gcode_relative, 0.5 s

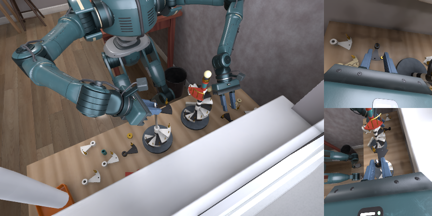R 567 -173 244, 0 71 -70, 100 0 0, 18. L 632 172 64, 70 -15 -70, -21 -98 0, 32. Base. Camera 833 -307 677, -49 29 -82, 53 85 -1

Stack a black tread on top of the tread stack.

T1 G91 G1 X0.0 Y0.1 Z-79.4 A0.0 B0.0 C0.0 S0.2
